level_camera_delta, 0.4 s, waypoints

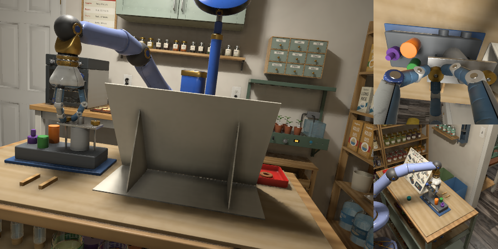R -345 158 772, 0 100 0, 86 0 -50, 21, tips 0 -19 146, 16 9 147, -16 9 147. Base. Camera 313, 2 18 98, 99 -11 0

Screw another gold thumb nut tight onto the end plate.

R500499501500607501484t500508497i488495495m511494495 B500500500
